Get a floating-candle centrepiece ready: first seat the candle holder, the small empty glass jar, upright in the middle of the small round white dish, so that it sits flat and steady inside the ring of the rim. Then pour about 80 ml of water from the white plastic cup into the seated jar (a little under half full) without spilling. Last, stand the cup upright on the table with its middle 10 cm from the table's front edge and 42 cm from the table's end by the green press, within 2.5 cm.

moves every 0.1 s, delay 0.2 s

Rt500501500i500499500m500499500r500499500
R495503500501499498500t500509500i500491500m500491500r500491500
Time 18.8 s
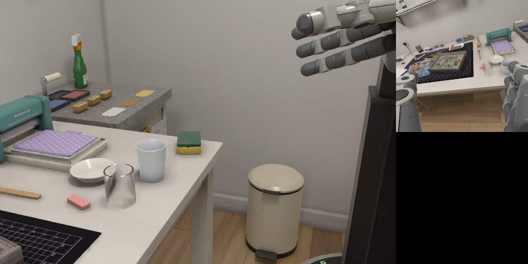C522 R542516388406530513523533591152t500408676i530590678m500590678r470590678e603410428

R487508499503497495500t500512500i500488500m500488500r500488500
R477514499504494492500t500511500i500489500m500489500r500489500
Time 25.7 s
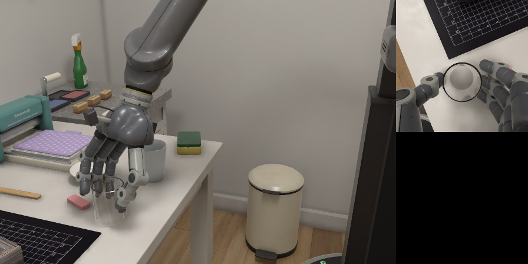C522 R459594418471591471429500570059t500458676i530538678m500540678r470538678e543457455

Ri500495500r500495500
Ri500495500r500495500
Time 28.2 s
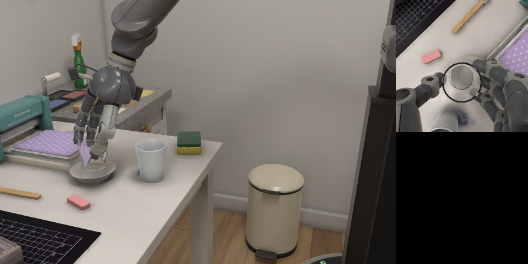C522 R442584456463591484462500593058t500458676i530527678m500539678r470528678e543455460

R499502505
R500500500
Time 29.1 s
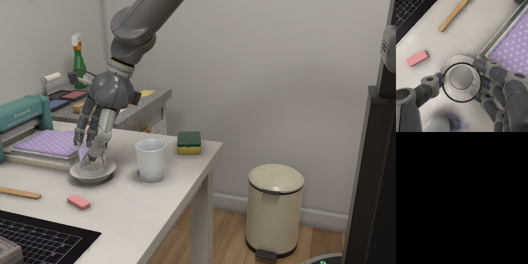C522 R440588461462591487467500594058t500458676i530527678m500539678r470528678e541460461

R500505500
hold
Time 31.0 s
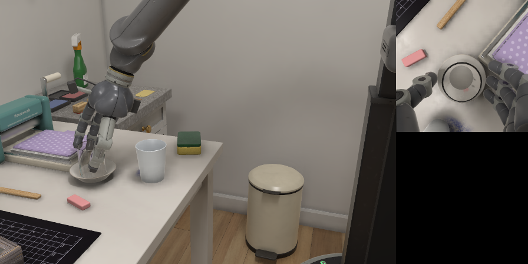C522 R440592460462592487467500594089t500443676i530554678m500555678r470555678e540463460

R505470500500502500500
R512469499500504500500
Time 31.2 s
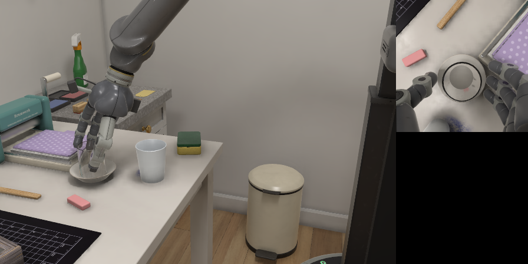C522 R440591460462592487467500594091t500442676i530555678m500556678r470556678e540462460

R523472498500507500500
R534479498500510499500e521464491
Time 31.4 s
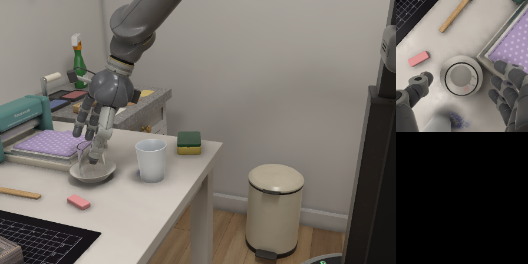C522 R441584461462591487468499595110t500433676i530566678m500566679r470566678e543457459

R543486498500513499500
R549493497500514499500
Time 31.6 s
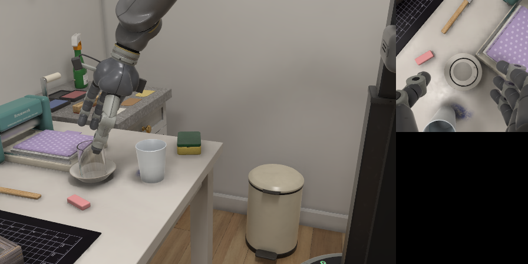C522 R446578460461591489473500596115t500430676i530569678m500569678r470568678e546449457

R548499497500514499500
R543502498500513499500
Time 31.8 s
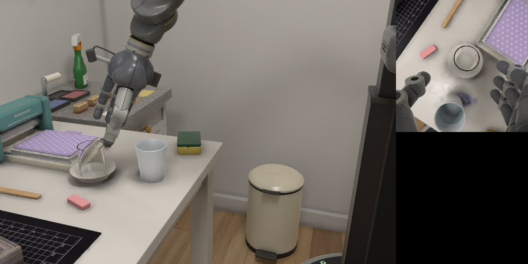C522 R455575460460591493482500598116t500430676i530569678m500569678r470568678e552441455

R534504499500511499500
R523504499500507499500
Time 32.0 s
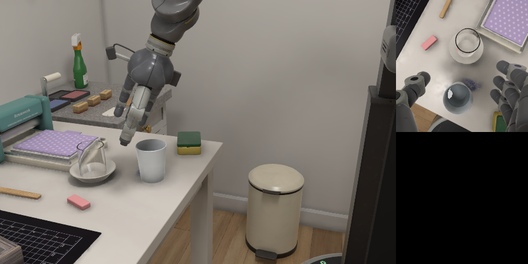C522 R465574459459591497493500600116t500429676i530569678m500569678r470568678e557435453

R512503499500503499500
hold
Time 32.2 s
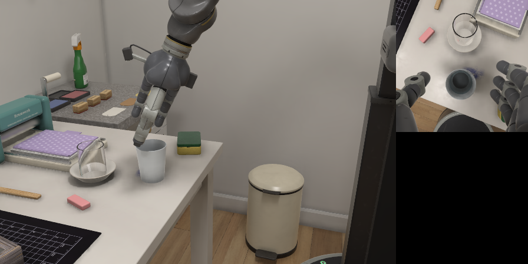C522 R473574459459591500502500600116t500429676i530569678m500569678r470568678e560432451

R500501500
hold
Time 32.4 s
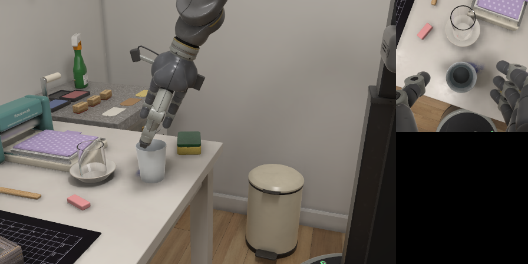C522 R476575459460592501504500600116t500429676i530569678m500569678r470568678e560431450

R500501500t500506500i500496500m500497500r500496500
R500506500t500514500i500488500m500489500r500488500
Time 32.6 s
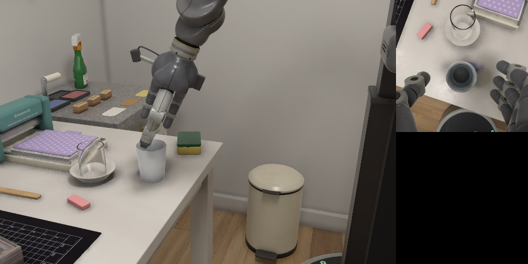C522 R476575459460592501504500600116t500429676i530569678m500569678r470568678e560431450

R499512500t500513500i500488500m500489500r500488500
R499519500t500509500i500488500m500489500r500488500
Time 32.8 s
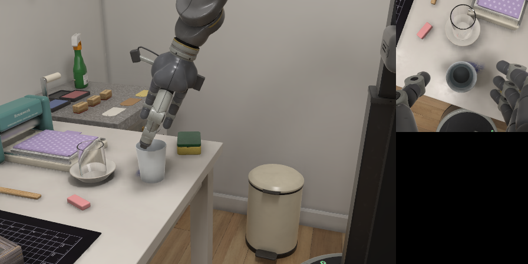C522 R476576459460592501504500600115t500430676i530569678m500569678r470568678e560431450

R499523500i500495500m500496500r500495500
R500524500t500503500i500496500m500495500r500496500
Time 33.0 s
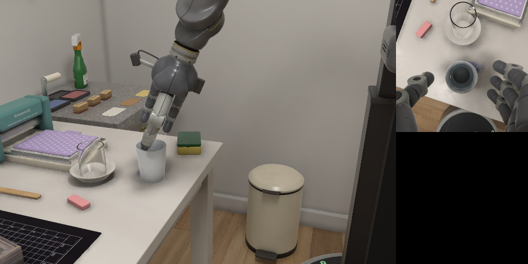C522 R476578459460592501504500600099t500439676i530560678m500561678r470560678e559433451

R500523500t500493500i500499500m500499500r500499500
R500519500t500498500i500496500m500496500r500496500
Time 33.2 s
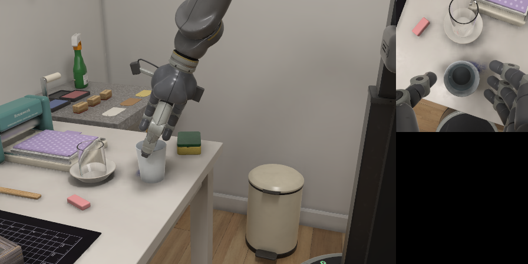C522 R476583459460592502504500600092t500442676i530555678m500557678r470555678e556436453

R500513500t500502500i500499500m500498500r500499500
R500506499i500499500
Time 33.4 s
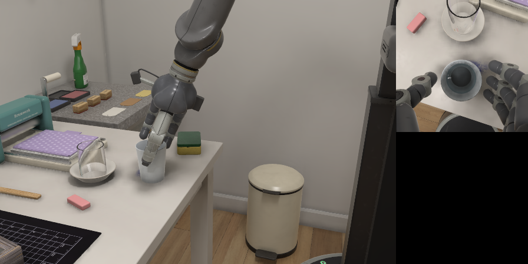C522 R476587459461592502504500600090t500442676i530555678m500556678r470554678e553440455

Rt500501500
Rt500503500i500498500m500498500r500498500
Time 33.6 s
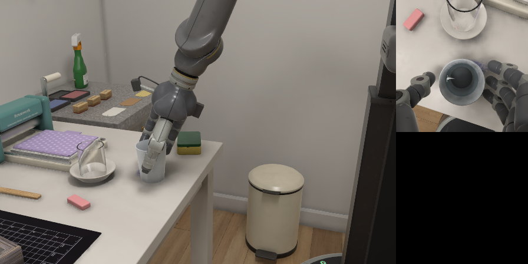C522 R476592459460592501504500600091t500439676i530553678m500554678r470552678e551442457

Ri500501500m500499500r500501500
Ri500499500r500499500
Ri500497500m500497500r500497500
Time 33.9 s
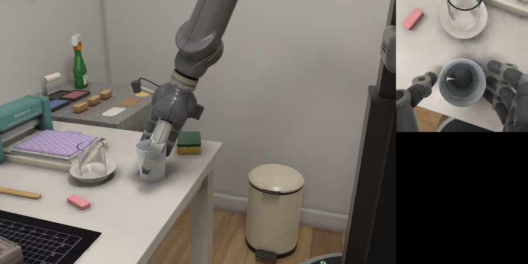C522 R476592459460592501504500600086t500443676i530552678m500553678r470552678e551442457

Rt500504500i500495500m500495500r500495500
Ri500495500r500495500
Rt500504500i500495500m500495500r500495500
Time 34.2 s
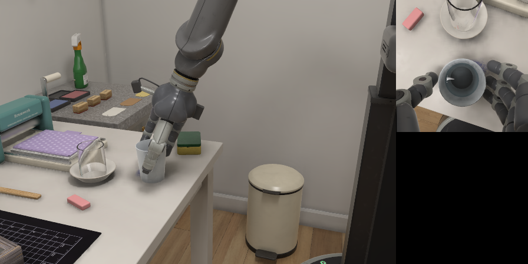C522 R476592459460592501504500600084t500444676i530551678m500552678r470551678e551442457

Rt500504500i500495500m500495500r500495500
Rt500504500i500495500m500495500r500495500
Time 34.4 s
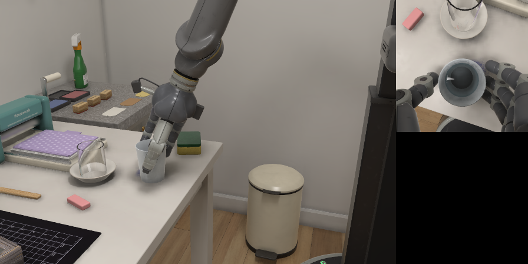C522 R476592459460592501504500600079t500446676i530548678m500549678r470548678e551442457

Rt500504500i500495500m500495500r500495500
Rt500505500i500495500m500495500r500495500
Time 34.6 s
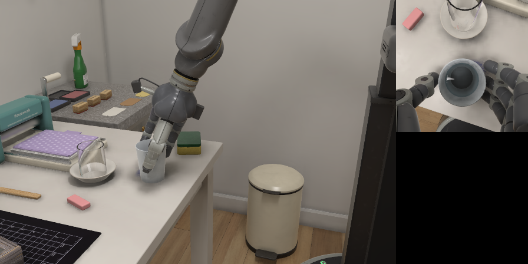C522 R476592459460592501504500600074t500448676i530546678m500546678r470545678e551442457

Rt500505500i500495500m500495500r500495500
Rt500505500i500495500m500499500r500495500
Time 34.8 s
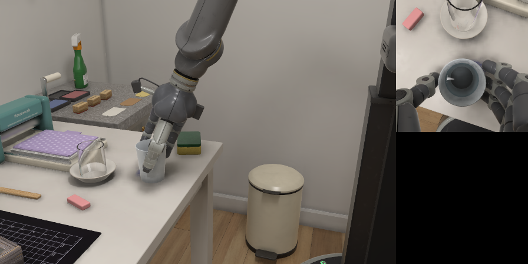C522 R476592459460592501504500600070t500450676i530543678m500543678r470543678e551442457

Rt500505500i500495500r500495500
Rt500501500i500495500r500495500
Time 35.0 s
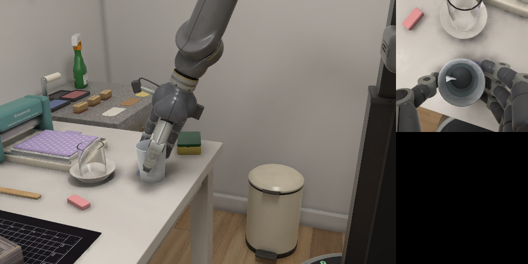C522 R476592459460592501504500600065t500453676i530540678m500541678r470540678e551442457

Ri500495500r500495500
Ri500495500r500495500
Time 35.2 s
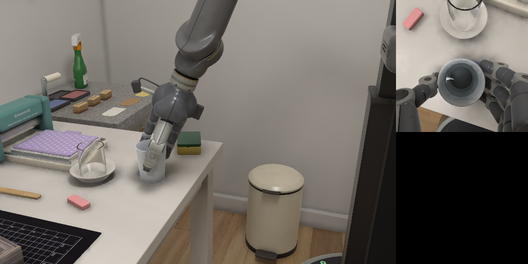C522 R476592459460592501504500600064t500454676i530537678m500542678r470537678e551442457

Ri500495500r500495500
Ri500495500r500495500
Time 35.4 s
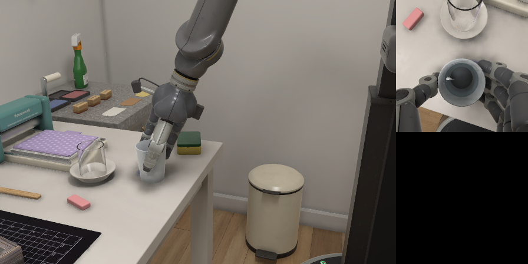C522 R476592459460592501504500600065t500454676i530535678m500542678r470534678e551442457

Ri500495500r500495500
Ri500500499r500495500
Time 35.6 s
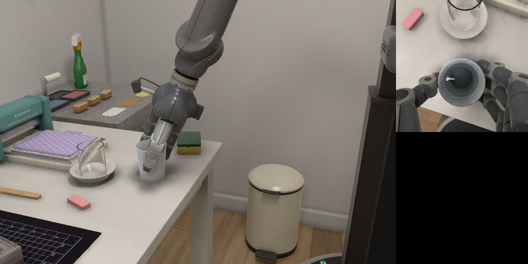C522 R476592459460592501504500600065t500454676i530532678m500542678r470531678e551442457

Rt500502500i500499500m500499500r500499500
Rt500508498i500497499m500496499r500498499
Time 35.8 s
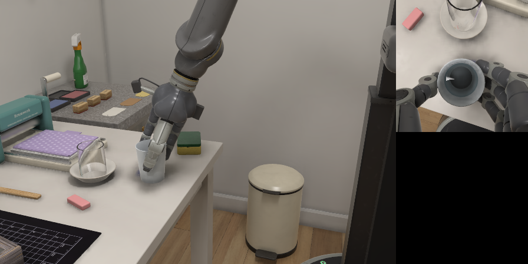C522 R476592459460592501504500600065t500454676i530531678m500542678r470529678e551442457

Rt500513498i500493499m500493499r500496499
R500498500t500516497i500492498m500493499r500493498
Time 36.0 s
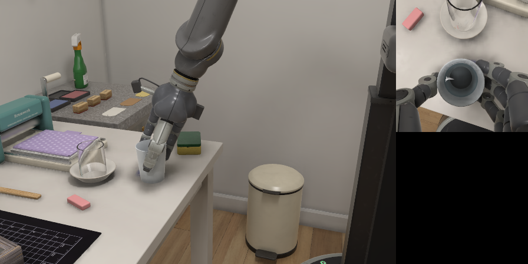C522 R476592459460592501504500600065t500454676i530531678m500542678r470529678e551442457

R499493501501501500500t500514497m500493499
R496486501501501501500t500514497i500491498m500492499r500491498
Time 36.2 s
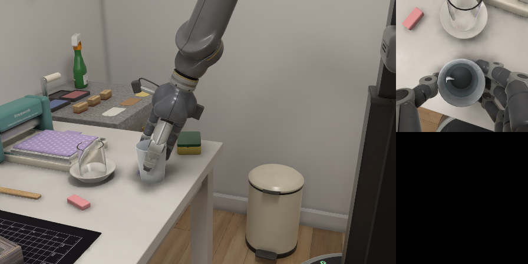C522 R476592459460592501504500600062t500456676i530530678m500541678r470529678e551442457

R492479500501502502500
R488474502501503503500
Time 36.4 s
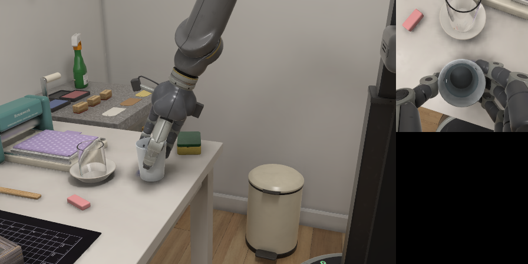C522 R475590459460592502505500600061t500457676i530530678m500541678r470529678e552441455

R482469502501504504500
R477467503502505505500
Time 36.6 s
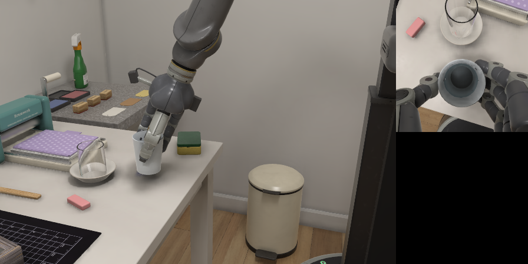C522 R473585459459591503507499600061t500456676i530530678m500540678r470529678e553439453

R472469503503506506500
R468473504504507507500
